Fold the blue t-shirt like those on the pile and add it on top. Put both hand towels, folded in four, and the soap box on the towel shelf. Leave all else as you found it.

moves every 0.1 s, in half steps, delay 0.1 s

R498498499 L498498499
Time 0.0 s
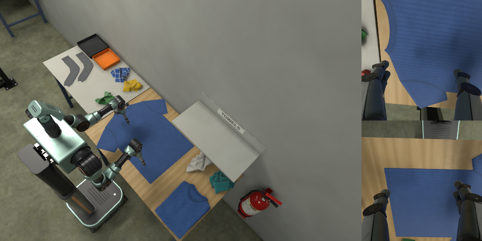C560 R468943415500600500424500566126t500425646i512574647m488574647e417907357 L426957508500600500576500435126t500575645i512426647m488426647e367893454

R509494491501506498500
R524486483502512497500
R539480474501518496500
R547476470501522496500
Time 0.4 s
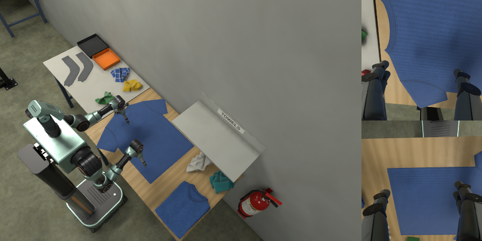C560 R471942413501600501428501570126t500425646i512574647m488574647e420907354 L426957508500600500576500435126t500575645i512426647m488426647e367893454

R550472465502526494500
R555470461504528495500
R562468458502532494500
R570464454503536492500
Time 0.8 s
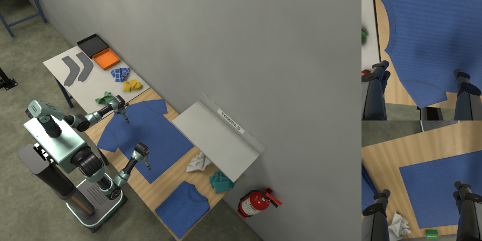C560 R485935404506600501446502584126t500425646i512574647m488574647e440902340 L426957508500600500576500435126t500575645i512426647m488426647e367893454

R574462452504536491500
R575462451503536492500
R576460449503538492500
R572462451503538492500
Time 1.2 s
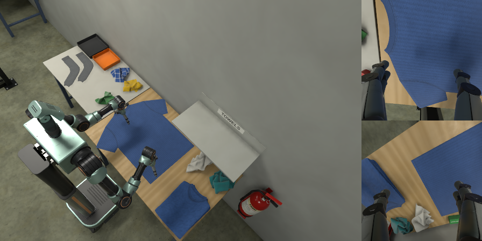C560 R500929396512599501468503595126t500425646i512574647m488574647e455892328 L426957508500600500576500435126t500575645i512426647m488426647e367893454

R567464455503536492500
R562466458503532492500
R557468462503530492500
R549472466502526494500
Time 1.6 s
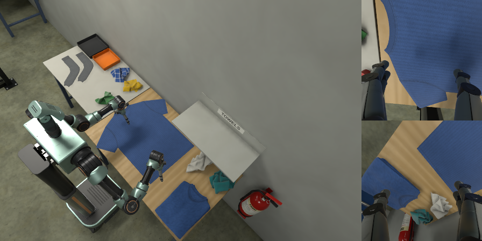C560 R515922387517599500492501600126t500425646i512574647m488574647e469875316 L426957508500600500576500435126t500575645i512426647m488426647e367893454

R547474470502524494500
R542476473502520494500
R526482482501514496500
R509490491
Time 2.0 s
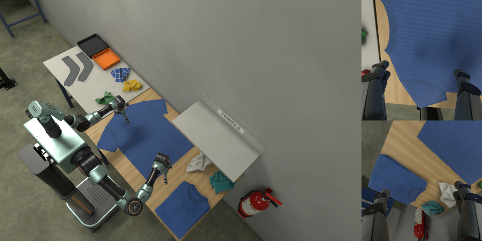C560 R525917381520598498509500600126t500425646i512574647m488574647e474863312 L426957508500600500576500435126t500575645i512426647m488426647e367893454

hold
hold
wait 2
R494498498
R492496497
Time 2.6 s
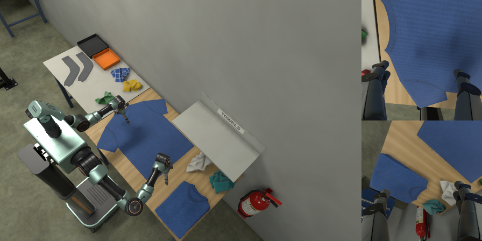C560 R526916380521598498510500599126t500425646i512574647m488574647e475861312 L426957508500600500576500435126t500575645i512426647m488426647e367893454

hold
hold
hold
R495476506501496496500
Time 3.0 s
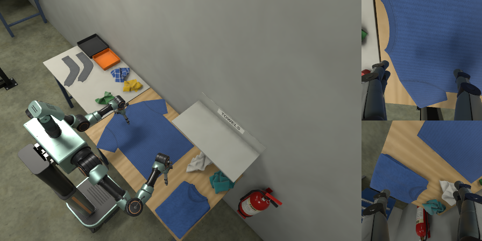C560 R525916380521598498510500599126t500425646i512574647m488574647e475860311 L426957508500600500576500435126t500575645i512426647m488426647e367893454

R496456512501492491500
R497442518502488487500
R498436520501486486500
R498424523502484484500
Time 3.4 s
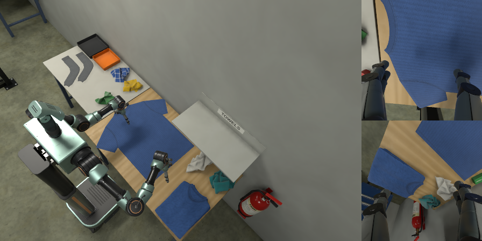C560 R525907383528596500504499600126t500425646i512574647m488574647e477854310 L426957508500600500576500435126t500575645i512426647m488426647e367893454

R498416526503482482500
R497412528502482480500
R497410528502482480500
R499424522503484482500e511428498
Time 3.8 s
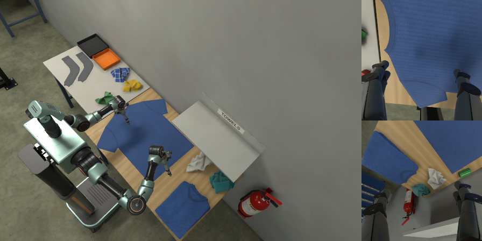C560 R526890389540591506491497600126t500425646i512574647m488574647e481842309 L426957508500600500576500435126t500575645i512426647m488426647e367893454

R499444514504488488500e506386495 Le503498502
R497458510501490491500e502384504
R496458512501492491500e500418507
R497452515503490490500e495448504
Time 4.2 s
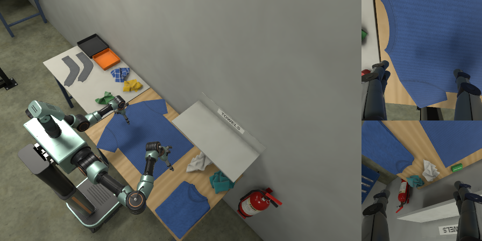C560 R526878393547587511482498598126t500425646i512574647m488574647e482822309 L426956508500600500576500435126t500575645i512426647m488426647e367893454

R498436520502486487500
R498426520502484484500
R498426520502484484500
R498434520503486485500
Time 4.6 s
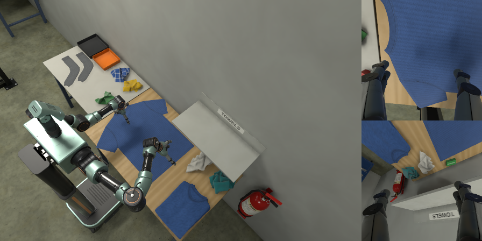C560 R527865398555582517472499596126t500425646i512574647m488574647e481810309 L426957508500600500576500435126t500575645i512426647m488426647e367893454

R499440519502488487500
R497452515503490490500
R497472508
hold
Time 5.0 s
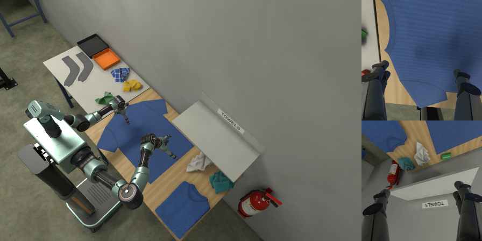C560 R527854402560577523464499593126t500425646i512574647m488574647e477798311 L426957508500600500576500435126t500575645i512426647m488426647e367893454

hold
hold
hold
R494500498
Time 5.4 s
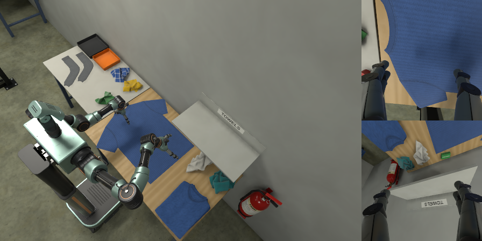C560 R527854402560577523464499593126t500425646i512574647m488574647e477797311 L426957508500600500576500435126t500575645i512426647m488426647e367893454

R493508500498498499500
R494518501499496502500
R493526503498494503500
R492536501499494504500
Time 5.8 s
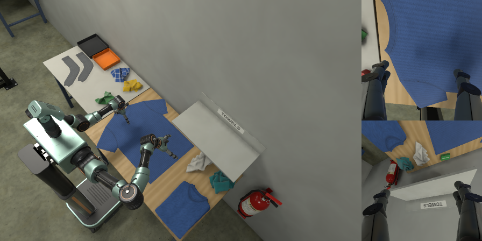C560 R526857402558577524462500593126t500425646i512574647m488574647e478799310 L426957508500600500576500435126t500575645i512426647m488426647e367893454

R488544503499492504500
R485552504498490506500
R482560504497490508500
R475568504499490509500
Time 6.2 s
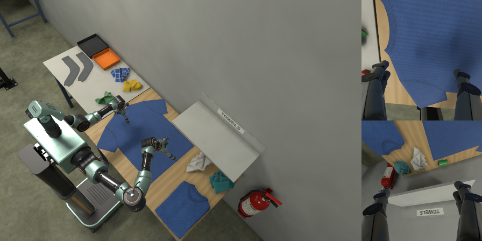C560 R525867403554580526457499590126t500425646i512574647m488574647e481809310 L426956508500600500576500435126t500575645i512426647m488426647e367893454

R472572502499490509500
R469578502499488509500
R464584499499488509500e499574494
R457586498500488510500e493592490
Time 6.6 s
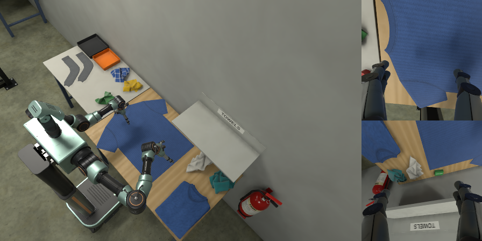C560 R519884404546584529450498586126t500425646i512574647m488574647e483821309 L426957508500600500576500435126t500575645i512426647m488426647e367893454

R452586498500488510500e484594488
R446590493500490510500e475594487
R441588489500492510500
R438586487500492510500
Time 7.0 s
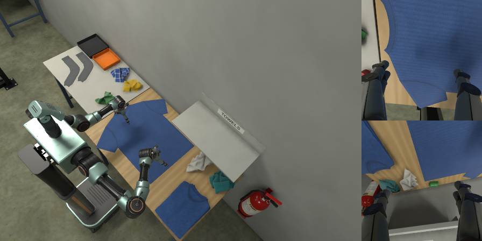C560 R509903404537587533443493582126t500425646i512574647m488574647e479841307 L426957508500600500576500435126t500575645i512426647m488426647e367893454

R435584485500494510500
R430582484500494510500
R428574483500496510500
R426570479500498510500
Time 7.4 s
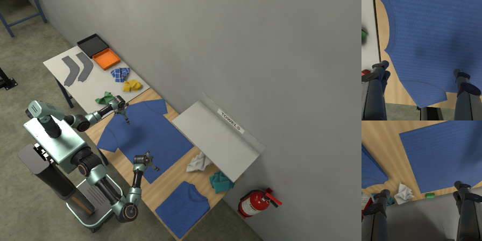C560 R496922401529589534440489579126t500425646i512574647m488574647e468860303 L426957508500600500576500435126t500575645i512426647m488426647e367893454

R424568475499500509500
R424562472497500508500
R424556472497502508500
R428548473498504506500
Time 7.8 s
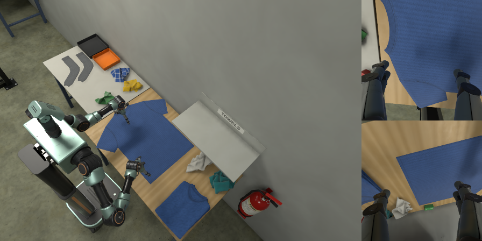C560 R480936395524591533441486579126t500425646i512574647m488574647e450874299 L426957508500600500576500435126t500575645i512426647m488426647e367893454

R429546471495504506500
R432540471495504506500
R435534470494504505500
R439528468494504505500
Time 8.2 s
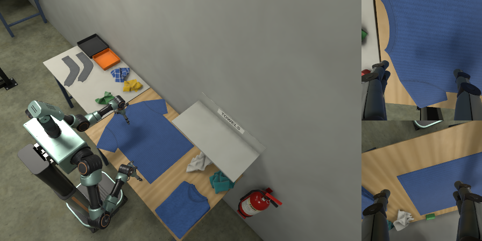C560 R466946389520593530444486582126t500425646i512574647m488574647e430881297 L426956508500600500576500435126t500575645i512426647m488426647e368893454

R442524471494506505500
R450520474495506504500
R454516474493504503500
R460512476493504503500
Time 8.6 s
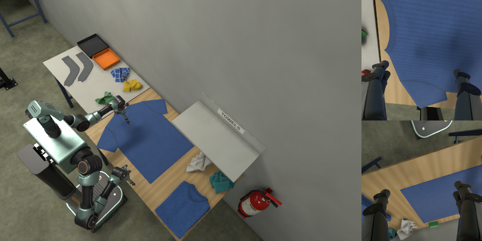C560 R455951383519595525447488584126t500425646i512574647m488574647e412882297 L426956508500600500576500435126t500575645i512426647m488426647e368893454

R464510479495504504500
R470508483495504504500
R476506485
R481504489497502500500
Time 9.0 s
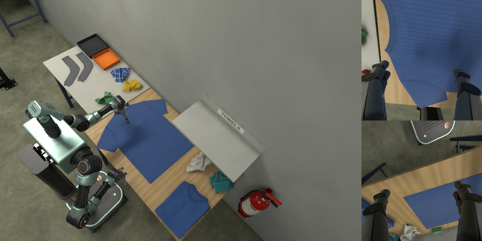C560 R448953379517596521450490586126t500425646i512574647m488574647e401881298 L426957508500600500576500435126t500575645i512426647m488426647e368893454

R487502493
R492500497
hold
R498498499
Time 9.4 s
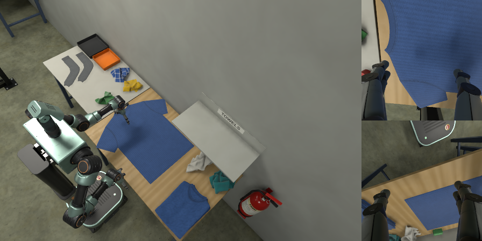C560 R446954377517596520450491586126t500425646i512574647m488574647e397880299 L426957508500600500576500435126t500575645i512426647m488426647e368893454

hold
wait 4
R500500500
hold
R498498499
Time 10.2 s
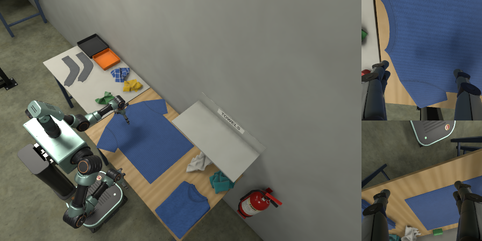C560 R447954377517596520450491586126t500425646i512574647m488574647e397880299 L426957508500600500576500435126t500575645i512426647m488426647e368893454

hold
B500499500
B502491496
B506476491
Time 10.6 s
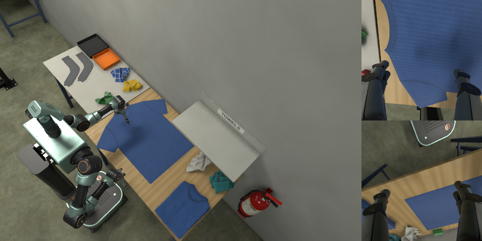C560 R447954377517596520451491586126t500425646i512574647m488574647e397880298 L426957508500600500576500435126t500575645i512426647m488426647e368893454

B510461485
B512453482
R514504491500500503500 B512452481
B510459484
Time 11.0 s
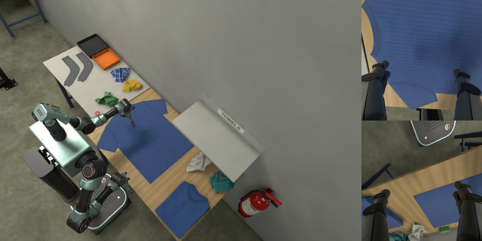C560 R458953368518596519454491588126t500425646i512574647m488574647e407880290 L443957499500600500573500432126t500575645i512426647m488426647e383893447

B507474489
hold
R480492510
hold
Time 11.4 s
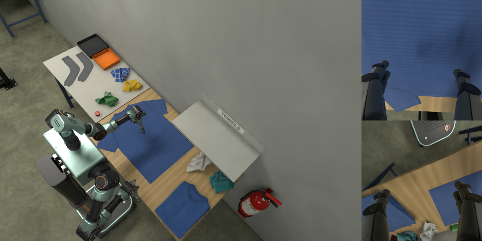C560 R472954357517597519457490590126t500425646i512574647m488574647e415880284 L460956489499600500571501429126t500575645i512426647m488426647e397893440

hold
hold
hold
hold
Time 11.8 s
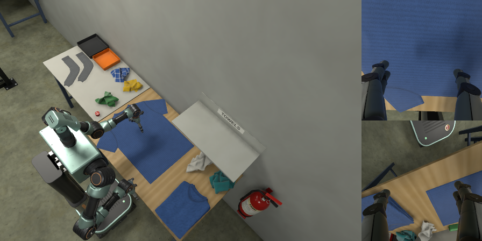C560 R469953359518597518457491590126t500425646i512574647m488574647e415881284 L457957491500600500571500429126t500575645i512426647m488426647e396893441

hold
hold
hold
R502496504499506502500t500501500i500499500m500499500 L483494510500508500500t500498500i500502500m500502500
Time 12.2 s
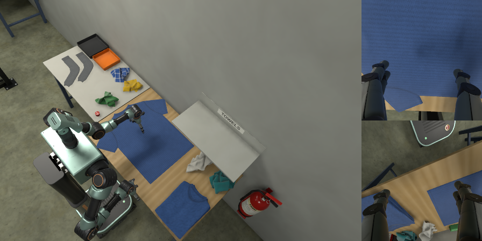C560 R470954359518597518457491590126t500425646i512574647m488574647e415880284 L458956490500600500571500429126t500575645i512426647m488426647e396893441

R509496509500512503500t500510500i500490500m500490500 L469490519500516500500t500490500i500510500m500510500
R511494513500514503500t500512500i500488500m500488500 L460488525500520500500t500488500i500512500m500512500
R508492513499516504500t500511500i500489500m500489500 L454486526500520500500t500489500i500511500m500511500
R509490514498518503500t500508499i500490499m500490499 L451486524500520500500t500492500i500511500m500511500
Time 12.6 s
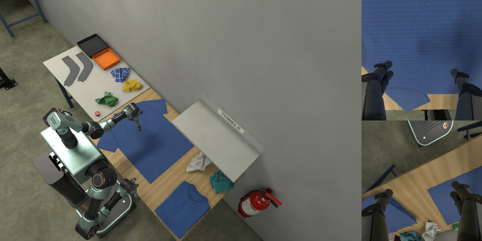C560 R471953360518597517463490593115t500433646i512565647m488565647e415883286 L453955494500600500564500423115t500567646i512435647m488435647e393895442

R509492514498518503500t500506500i500489500m500489500 L452486522500522500500t500494500i500511500m500511500
R511492515499518504500t500506500i500489500m500489500 L453486518500526500500t500495500i500511500m500511500
R513492517499520504500t500506500i500488500m500488500 L459486512500528500500t500494500i500511500m500511500
R516490516499522504500t500507500i500489500m500489500 L462486502500528500500t500493500i500511500m500511500
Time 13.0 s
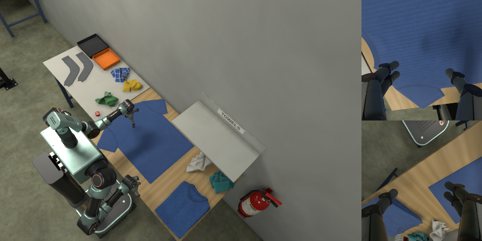C560 R473952364517598514476490597093t500442646i512552647m488552647e416888292 L443952498500600500550500413093t500558646i512448647m488448647e385898444

R516490519499524504500t500508500i500489500m500489500 L464486496500530500500t500492500i500511500m500511500
R518490520499526504500t500508500i500488500m500488500 L461486489500532500500t500492500i500511500m500511500
R518490520498526506500t500509500i500488500m500488500 L458486487500534500500t500491500i500512500m500512500
R518488523500528507500t500509500i500489500m500489500 L454486482500536500500t500491500i500512500m500512500
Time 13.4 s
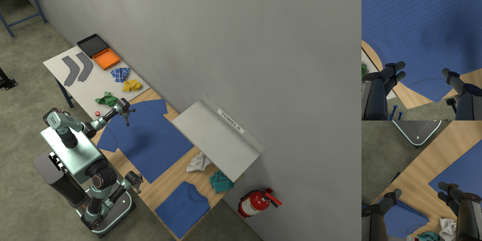C560 R477950368516598511494490599071t500451646i512539647m488539647e417894300 L436950498500600500530500405072t500549646i512460647m488460647e379901442

R520488524500528507500t500509500i500495500m500495500 L453486476499536502500t500491500i500505500m500505500
R520488524498530506500t500511500i500496500m500496500 L449486471499538502500t500490500i500505500m500505500
R521488522498530506500t500512500 L447486467500538500500t500489500
R520488524498528506500t500504499i500495499m500495499 L444486462500538500500t500496499i500505499m500505499
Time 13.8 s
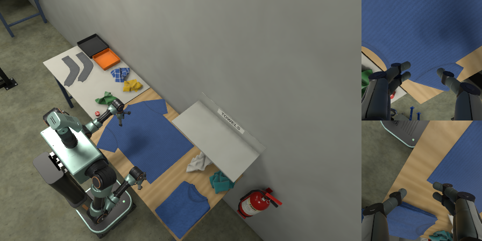C560 R481948373512599507515492599051t500462646i512530647m488530647e422900309 L426947493500600500503500400051t500538646i512470647m488470647e371904438

R521486522498528506500t500514497i500487497m500487497 L442488458500538500500t500486496i500512497m500512497
R519488521501528506500t500504499i500497499m500497499 L441488455499536502500t500495499i500503499m500503499
R518488520501528506500t500514497i500492498m500492498 L442490453499534502500t500486497i500508498m500508498
R518490520498526506500t500497501i500507501m500507501 L445490453500532500500t500503501i500494501m500494501
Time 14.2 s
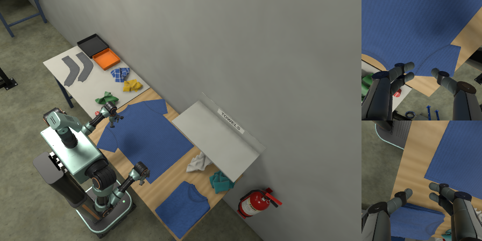C560 R486945378509600504536493593030t500474644i512521645m488521645e429904318 L414944485500600500475500403031t500526644i512478645m488478645e359907430

R518490520498524506500 L448492453500532500500t500504501
R516490519499522504500t500493502 L449492451499530502500t500507502
R513490517499522504500i500503501m500503501 L451492452499528502500t500503501
R513492517499520504500 L452494453500526500500
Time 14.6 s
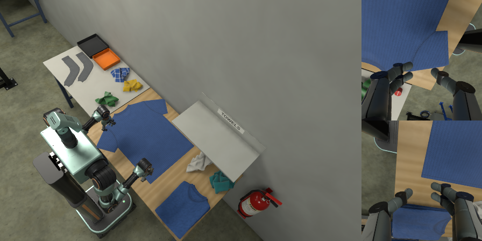C560 R489944382505600501552496585038t500472645i512527646m488527646e435906325 L403943475500600500454500411037t500528645i512474646m488474646e348907422

R512492514499518504500 L454496454500524500500
R511492513500516503500 L457496457500522500500
R510492510500516503500 L460496456500520500500
R510492510500516503500 L462496458499518502500
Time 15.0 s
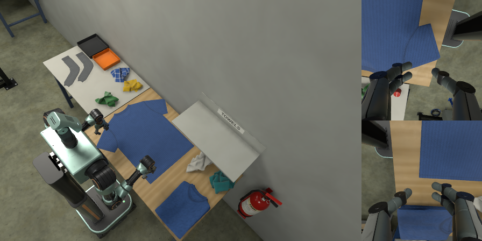C560 R492942386502600500563498577040t500471645i512528647m488528647e439907329 L394942465500600500438501421039t500529645i512473646m488473646e338905412

R510494510500514503500 L464496461499518502500
R505496506499508502500 L478498476
L491498491500504500500
L498498499
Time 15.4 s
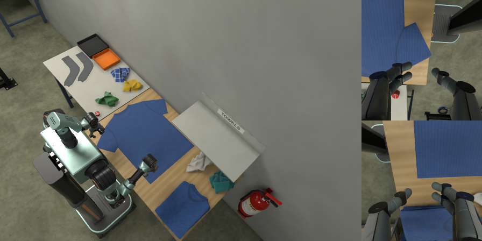C560 R494941388500600500570500571040t500471645i512528647m488528647e443907332 L388941458500600500430500429039t500529645i512473646m488473646e332902404

hold
hold
R498498499
L498500496
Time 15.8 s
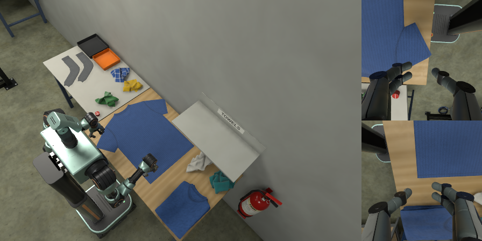C560 R494941388500600500571500571040t500471645i512528647m488528647e442907332 L388941458500600500429500429039t500529645i512473646m488473646e332902404

hold
hold
hold
R498502499 L498502499
R498512499e501512498 L498510499e498512503
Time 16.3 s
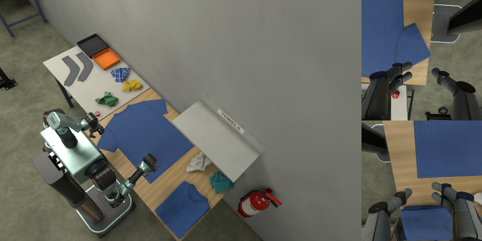C560 R494941388500600500571500571040t500471645i512528647m488528647e442907332 L388941457500600500429500429039t500529645i512473646m488473646e332902404

R498524499e501528498 L498524499e498528503
R498536499e501540498 L498538499e499540502
R498546499e498542499 L500548500e498542499
R498552499e497542498 L500550497e498540499
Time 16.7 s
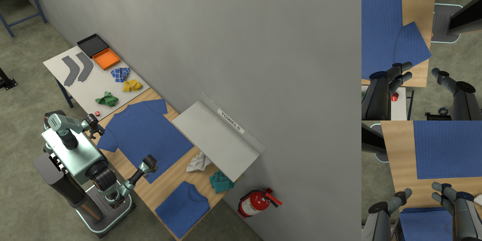C560 R494946388500600500571500571040t500471645i512528647m488528647e442912332 L387947457500600500429500429039t500529645i512473646m488473646e332906404

R498546499e498542499 L500544497e498542499
R498540499e501544498 L498540499e500542500
R498538499e501542498 L500538500e499542502
R498544499e501542498 L498544499e499542502
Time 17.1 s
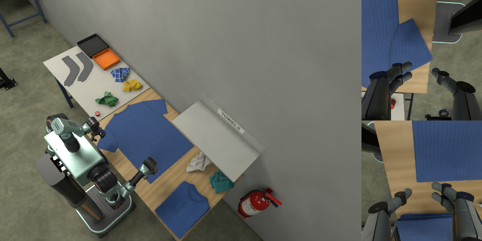C560 R494957388500600500571500571040t500471645i512528647m488528647e442921332 L388957457500600500429500429039t500529645i512473646m488473646e332915403

R500542500e501542498 L498544499e499542502
R500538500e501542498 L498538499e499542502
R498538499e501544498 L498540499e499544502
R498540499e500544500 L500540500e500544500
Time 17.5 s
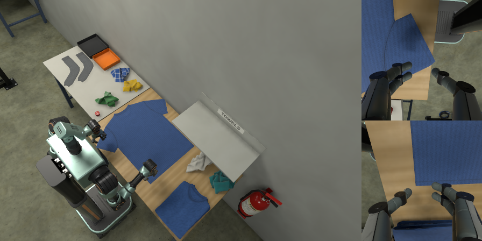C560 R494966388500600500571500571040t500471645i512528647m488528647e442930332 L387966457500600500429500429039t500529645i512473646m488473646e331924403

R498540499e500542500 L498540499e500542500
R498538499e503542500 L500536497e500542500
R498526499e504540501 L498526499e500542503
R498510499e504524501 L500512500e502526504
